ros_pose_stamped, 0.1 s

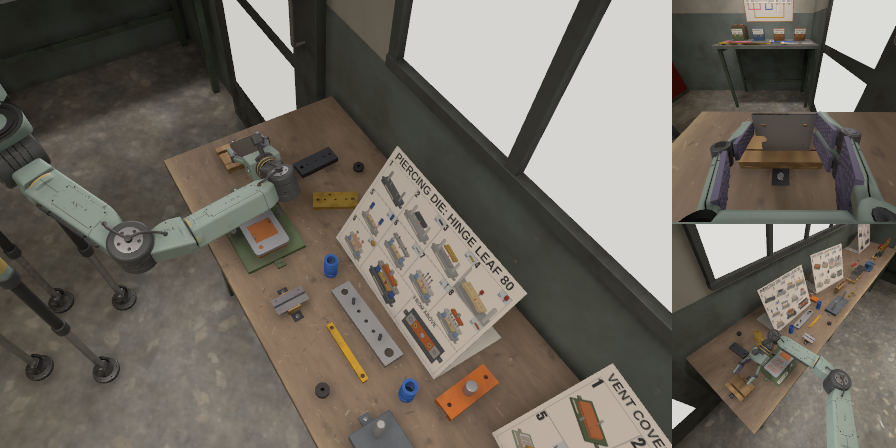R 716 174 891, -48 81 -35, 86 51 -1, 75. Base. Camera 921 -778 1892, 3 57 -82, 100 -2 3
pose: {position: {x: 0.7161, y: 0.1737, z: 0.8909}, orientation: {x: -0.409, y: -0.711, z: -0.281, w: 0.498}}
gripper: {position: 0.0750}
base: {forward: 0.0000, left: 0.0000, turn_left: 0.000}

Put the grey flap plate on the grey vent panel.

pose: {position: {x: 0.7176, y: 0.1638, z: 0.9190}, orientation: {x: -0.417, y: -0.725, z: -0.270, w: 0.478}}
gripper: {position: 0.0659}
